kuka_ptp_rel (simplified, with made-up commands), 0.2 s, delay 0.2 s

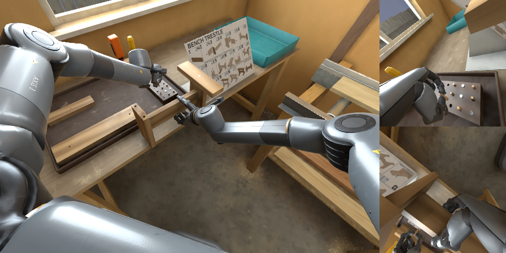R joints 75 19 -108 74 -2 -14 -82, 608 209 954, 56 83 -1, 0 -1 -100, 63, tips 17 10 124, 27 90 125, 6 90 125, -16 90 121. L joints 81 57 -120 70 63 -21 74, 732 368 933, 1 0 -100, -98 -19 -1, 0, tips 17 -36 107, 25 -55 108, 6 -45 63, -13 -42 57. Torso joints 752. Base. Camera 123 22 1498, 57 17 -80, 29 -96 0

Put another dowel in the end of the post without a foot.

R: PTP_REL {A1 0.46, A2 -0.85, A3 -0.24, A4 -1.16, A5 0.52, A6 0.72, A7 -0.10}
R: GRIP(48.4)
R: SET_ring({ring_x 0.9, ring_y 0.6, ring_z -0.2})
L: PTP_REL {A1 -0.04, A2 0.11, A3 0.01, A4 -0.61, A5 1.31, A6 0.17, A7 -1.11}
SET_base({forward -5.3, left 0.0, turn_left -0.32})
